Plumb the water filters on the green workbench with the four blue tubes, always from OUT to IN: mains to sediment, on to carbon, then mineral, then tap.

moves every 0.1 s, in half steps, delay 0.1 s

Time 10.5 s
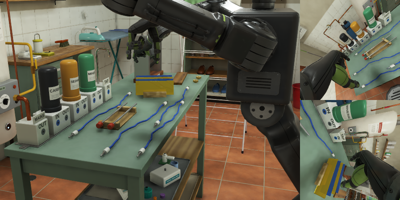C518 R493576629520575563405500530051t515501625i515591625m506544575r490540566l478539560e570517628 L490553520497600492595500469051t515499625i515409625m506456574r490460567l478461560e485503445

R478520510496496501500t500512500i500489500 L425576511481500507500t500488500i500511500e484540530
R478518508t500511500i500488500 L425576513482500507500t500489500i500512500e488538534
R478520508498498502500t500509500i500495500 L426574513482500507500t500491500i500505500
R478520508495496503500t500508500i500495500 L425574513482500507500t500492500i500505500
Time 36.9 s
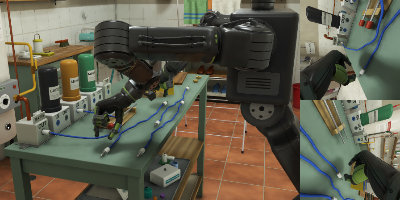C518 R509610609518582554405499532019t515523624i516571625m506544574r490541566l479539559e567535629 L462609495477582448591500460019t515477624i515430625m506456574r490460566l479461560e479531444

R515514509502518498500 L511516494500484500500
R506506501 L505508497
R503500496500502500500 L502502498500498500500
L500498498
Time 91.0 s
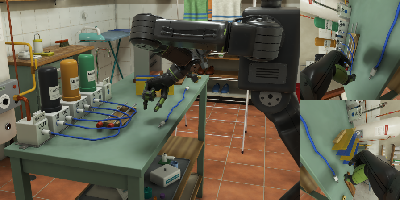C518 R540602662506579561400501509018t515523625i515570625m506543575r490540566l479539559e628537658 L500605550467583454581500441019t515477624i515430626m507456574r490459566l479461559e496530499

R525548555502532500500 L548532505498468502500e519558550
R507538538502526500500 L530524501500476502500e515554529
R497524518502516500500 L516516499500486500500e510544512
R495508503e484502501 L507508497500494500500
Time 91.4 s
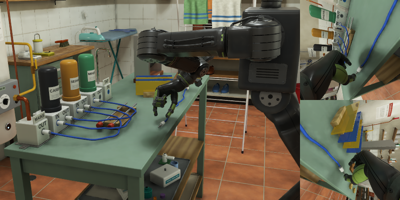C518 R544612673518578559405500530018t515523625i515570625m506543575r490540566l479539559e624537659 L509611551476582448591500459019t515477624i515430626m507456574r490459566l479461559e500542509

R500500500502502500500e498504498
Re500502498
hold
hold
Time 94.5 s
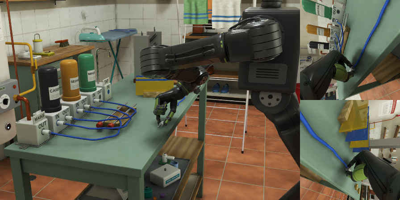C518 R544620674520578559405500532001t515535624i516560625m506544570r490540561l479539556e618538660 L508619552478582447593502463001t515465624i517442626m507456570r491459562l479461556e502554508

Rm500500497l500500498 L502504498
Rm500500497r500501498l500501498 L502500498m500500497r500500497l500500498e501508496
L502498498e501512494
Rm500500497r500501498l500501498 Lm500500497r500499497l500499498
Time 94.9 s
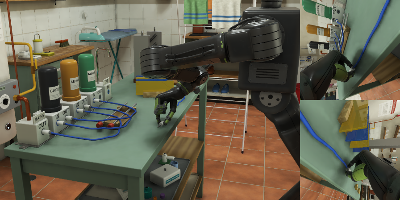C518 R544620674520578559405500532002t515535624i516560625m506544566r490540558l478540553e618538660 L508619552478582447593501463001t515465624i517442626m507456567r490460560l479461554e502555507

hold
Rm500501498r500501499l500501499 Lt503481493m500499498l500499499
Rr500502499
R502494498t502509497 L502494498498500500500m500499499r500499499l500499499
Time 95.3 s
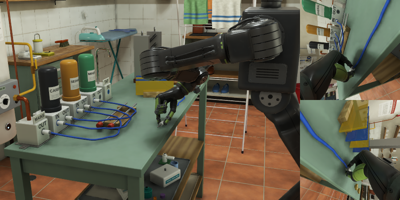C518 R544620674520578559405500532002t515535624i516560625m506544563r490541557l478541551e618538660 L508619552478582447593501463001t515465624i518442626m507456564r490459557l479460552e502556507

R503480496509500497500 L502480498491502503500e502470523
R505458493517498495500 L502460500484504507500t503484494i501519492r500499499e504436543
R504434489526494492500 L500436502476506510500t502489497i500513495m500500499r499499499e512406559
R502416486532490492500 L497418504472508511500t502491498i501511497e520392560
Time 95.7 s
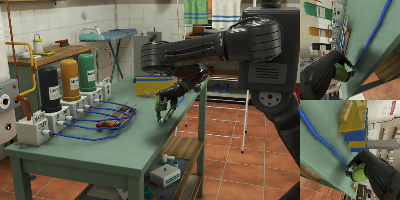C518 R545616673521574564405500531002t515535624i516560626m506545563r490542556l478542551e619538660 L509615552475578443592501461002t515465624i517442626m507455563r490458556l478459551e503549512

R501402482530488491500i501491497r499501500e506498499 L495404505471510513500t501490497i502511496e526392549
R497396481526488492500t501511496i502489496e519490497 L493398505476510512500i502510497e527398533
R496394479519488495500t501513495i502487495e525490494 L491396506482512507500e522404514
R494396479513486496500t501516495i502485495 L488396508489512504500e515412495
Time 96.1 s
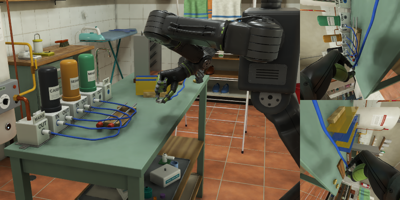C518 R544595671519558580403500523002t516535624i516560625m506545563r490543556l478542551e622537659 L507594553464562431589501455003t516466624i516442626m507455562r489457556l478459551e508526521

R490396476509486497500t500509497i501491497 L487400506493512503500i501511496
R487394473504484499500t500508498i501492498 L484398509497516504500
R479400468502480500500 L479402513500520500500e495454462
R472414462498474500500 L473416515500524498500e484476454
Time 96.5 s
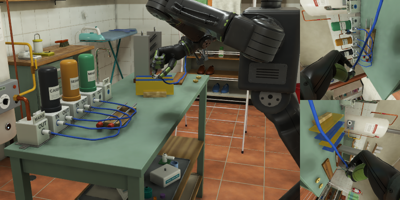C518 R542575667512552584401501514002t515536624i516560625m506545563r490543556l478542551e627536658 L504575555457558431585500447003t516466624i516442626m507455562r489457556l478459551e510509518

R461444456492470499500 L464448518507526495500e480486452
R453474455486470499500 L462478518512528490500t500489497i502512497e485480448
R452490461478472498500 L465492516515526484500t500490497i502511497e482486444
R457494470472476497500 L471496513518524481500t500488497i502513496
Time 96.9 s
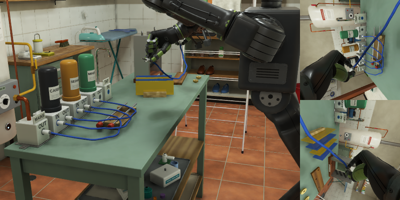C518 R533560658494557582400502491002t515535624i516560626m506545563r490543556l478542551e625534658 L496560560446562444572500430003t516466624i516442626m507455562r489457556l478459551e506504506

R460494474470478495500t502511497i502490497 L476496512520522477500t501490497i502511496
R460494474471478493500t501509497i501492497 L476496512521520475500t501489497i502512496e471530436
R452492473475476493500 L472496511516522479500t501490497i502510497e476534443
R446494474481474494500t501509497i501490497 L469496513511524484500
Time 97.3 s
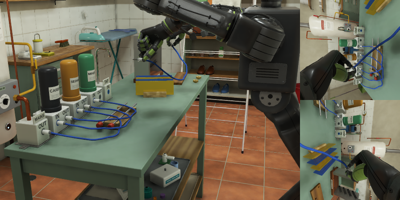C518 R523560651484574566404502473002t515536624i516560626m506545563r490543556l478542551e621531659 L490560564449578463559499419003t516466625i516442626m507455562r489457556l478459551e500506493

R451496481488476498500t502511496i502488496 L476496510508524491500t501488496i502513495
R464498487496480499500t502513496i502487496 L486498508505520497500t501486495i502515494
R483498493t502515495i503485495 L496498501502512500500t501484495i502517494
Rt502513496i502487495 Lt501489497i501510497r500499500
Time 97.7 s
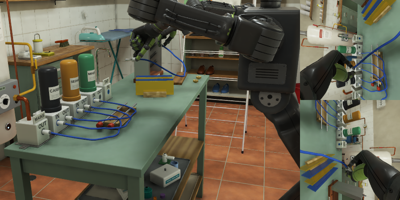C518 R511560647475580555410502457002t515536624i516560625m506545563r490543556l478542551e614529660 L484560568450583475544500410003t515467624i517443626m507455562r489457556l478459551e497511484

R502496498500498502500t501508498i501492497 L503498496
hold
hold
R501498496t502509497
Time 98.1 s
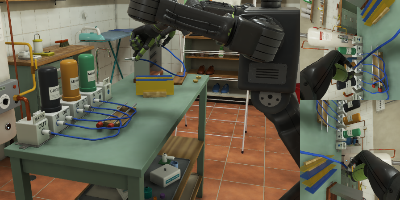C518 R511560647474580554411501455002t515535624i516560625m506545563r490543556l478542551e614529660 L484560568450583477542500409003t515466624i516442626m507455562r490457556l478459551e497511484

B501498500
B505491500
B511478500
B518465500
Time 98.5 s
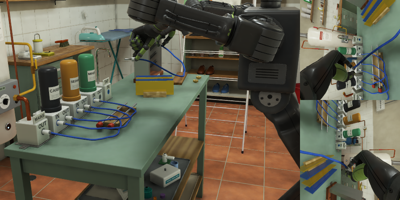C518 R510560648474580554411501455002t515535624i516560625m506545563r490543556l478542551e614529662 L484560568450583477543501410003t515466624i516442626m507455562r490457556l478459551e497511485

B521459499
B520461499
B516468500
R503490484502500500500 B509482500
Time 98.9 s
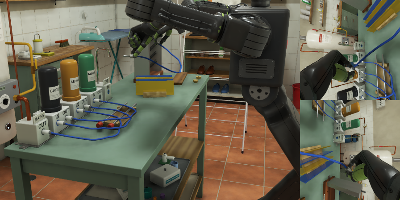C518 R508561668474580554411501455002t515535624i516560625m506545563r490543556l478542551e611529680 L481560589450583476542500409003t515466624i516442626m507455562r490457556l478459551e494511504

hold
hold
hold
R501502506
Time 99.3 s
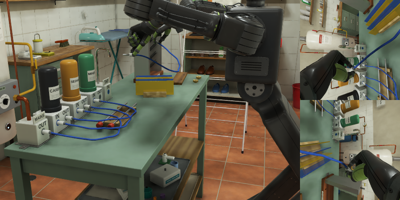C518 R507560671474580554411501455002t515535624i516560625m506545563r490543556l478542551e610529685 L481560592450583477542501409003t515466624i516442626m507455562r490457556l478459551e493511507

hold
L502500511498500500500
hold
L501496492
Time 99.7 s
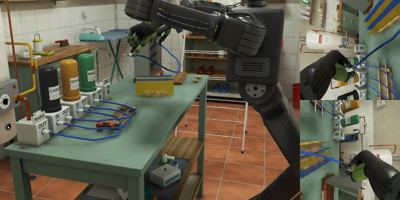C518 R507561672474580554411501455002t515535624i516560625m506545563r490543556l478542551e611529685 L480560593450583476542500409003t515466624i516442626m507455562r490457556l478459551e493511509

hold
hold
hold
R502500502
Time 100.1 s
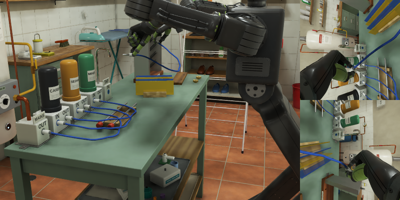C518 R507560671474580554411501455002t515535624i516560625m506545563r490543556l478542551e610529685 L480560592450583476543500409003t515466624i516442626m507455562r490457556l478459551e493511508

R502500498500498500500 L502498500500502500500
R500498490500490500500 L502496498500510500500
R496496479500480500500 L503496496500520500500
R487496461502470500500 L504496499499528504500
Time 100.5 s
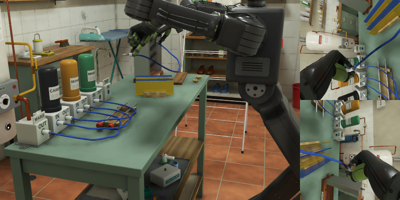C518 R507561671473580553412501452002t515535624i516560625m506545563r490543556l478542551e611529685 L480560593449583478540500408003t515466624i516442626m507455562r490457556l478459551e493511508

R482498444504466503500 L506496503499532508500
R479500437509466508500 L507498507497532516500
R480500440512468512500t502512497i502490497 L507498507498530522500t502489497
R482500442513470517500t502510498i501492498 L509500508498528524500i501510497
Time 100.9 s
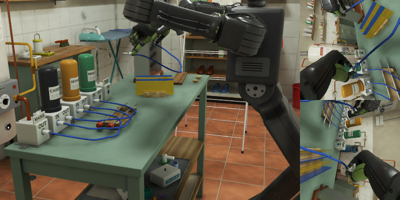C518 R502561661458577548426502433002t515535624i516560625m506545563r490543556l478542551e608529685 L481559595440579489518500402003t515466624i516442626m507455562r490457556l478459551e492513503

R482500442515472519500t502511497i501490497 L507500505500528524500
R480500440515470519500t502508497i501492497 L507500505500528522500
R478506441511468516500 L503506505503530519500e498508477
R477520449508468514500 L497524506504532513500
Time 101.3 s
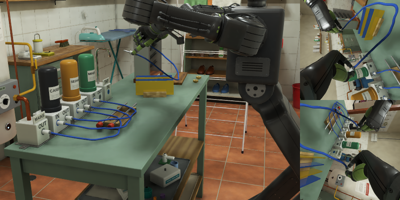C518 R497561648438566544443501418002t515535624i516560625m506545563r490543556l478542551e604530685 L482559597425566503496500400003t515466624i516442626m507455562r490457556l478459551e492514501

R471536458504468509500 L486546508503532509500
R467558478500474502500e468504498 L472572509502526502500
R464574496498480498500 L459590511500518498500
R464576508497488493500t501509497i501492498 L453594512499510494500t502488496i502512496
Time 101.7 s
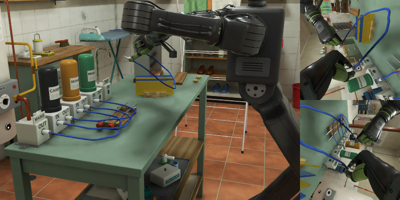C518 R490569639426560530463501407002t515535624i516560625m506545563r490543556l478542551e598531685 L478569600424561521474501403003t515466624i516442626m507455562r490457556l478459551e491522495

R466576510496494489500 L453592514498506489500t502486496i502514495
R466576510495498485500t501509498 L451592513495502483500t502488496i502512496
R464572510494500479500 L451590513494500477500t502486495i503514495
R464566510492502476500 L453582512493500472500t502484494i503516494e501486559
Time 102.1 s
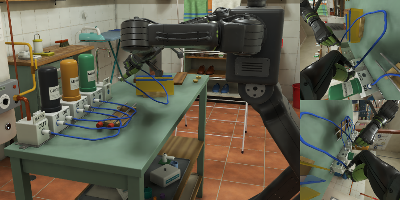C518 R482587642430567524469501405002t515535624i516560625m506545563r490543556l478542551e588533684 L467591604430568523469500405002t516466624i516442626m507455562r490457556l478459551e489533498

R466558508492500476500t501511497i502490497 L457574511491502472500t502482494i503518493
R477542506493500481500t501509497i501491497 L464550510494500479500t502480493i502520492
R485524503496500487500 L476530510497498485500t502479492i503521491
R489514502497500491500 L483516503498498489500t502482493i503518493e531438599
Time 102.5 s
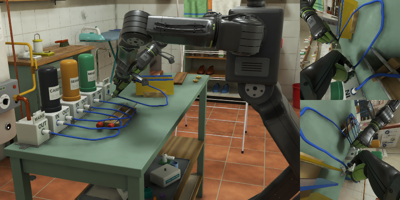C518 R475601644442579519469501405002t515536624i516560625m506545563r490543556l478542551e577538681 L458608607445581519469501405002t516466624i516442626m507455562r490457556l478459551e491527513

R494508499i501492498 L488500498t502484494i503516494e525458565
L497498495t501490497i501510497
hold
hold
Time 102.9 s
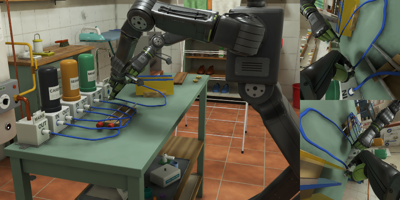C518 R473603645446582518469500405002t515536624i515560625m506545563r490543556l478542551e574540680 L455610608449584518469501405002t515466624i516442626m507455562r490457556l478459551e495519526

hold
hold
hold
hold
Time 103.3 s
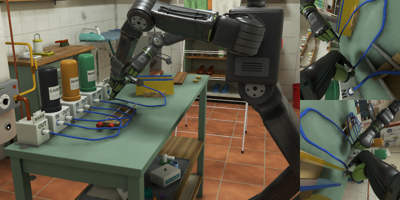C518 R473603644445582518469501405002t515536624i515560625m506545563r490543556l478542551e574540680 L455610608449584517469501405003t515466624i516442626m507455562r490457556l478459551e495519526

hold
L505498495
L507498495
hold
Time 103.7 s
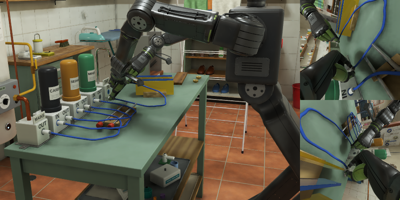C518 R473603644445582518469501405002t515536624i515560625m506545563r490543556l478542551e574540680 L456610608449584517469501405003t515466624i516442626m507455562r490457556l478459551e495519526

hold
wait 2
Le498506500
hold
Le498506498
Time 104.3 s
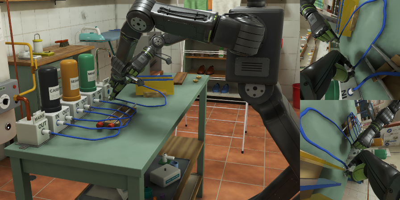C518 R473603644445582518469501405002t515536624i515560625m506545563r490543556l478542551e574540680 L456610608449584517469501405003t515466624i516442626m507455562r490457556l478459551e494520525

hold
hold
Rt501508498i502491497 Le500504500
hold
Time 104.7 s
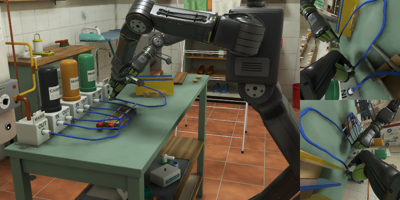C518 R473603644445582518469501405002t515536624i515560625m506545563r490543556l478542551e574540680 L456610607449584517470501405003t515466624i516442626m507455562r490457556l478459551e494520524

hold
hold
Le498506500
hold
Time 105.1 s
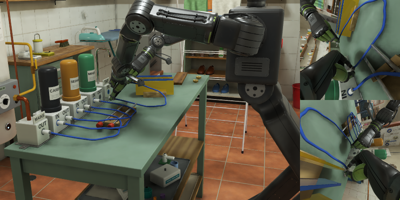C518 R473603644445582518469501405002t515535624i516560625m506545563r490543556l478542551e574540680 L456610608449584517469501405003t515466624i516442626m507455562r490457556l478459551e494521523

hold
hold
hold
Le498508500
L500496498e497508495
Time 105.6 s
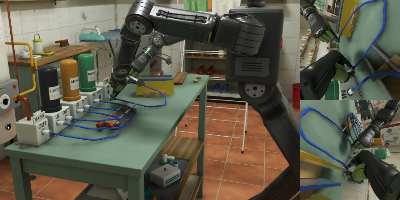C518 R473603644445582518469501405002t515535624i516560625m506545563r490543556l478542551e574540680 L456610607449584517469501405003t515466624i516442626m507455562r490457556l478459551e493521523

Le496510499
hold
hold
L502498498
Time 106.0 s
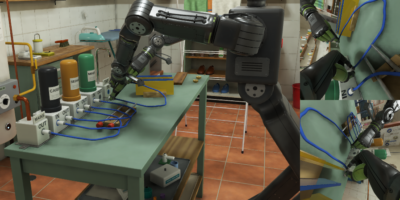C518 R473603644445582518469501405002t515535624i516560625m506545563r490543556l478542551e574540680 L456610607449584517469501405003t515466624i516442626m507455562r490457556l478459551e493521522

Le496510497
hold
L499496506500502498500e491534482
L490492510499504494500e486558475
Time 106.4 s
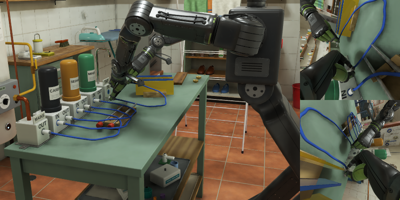C518 R473603644445582518469501405002t515535624i516560625m506545563r490543556l478542551e574540680 L456611607449584517469501405003t515466624i516442626m507455562r490457556l478459551e493522522

L479494502497502493500
L482498499t500489497i502511496
L487496502
L489496504
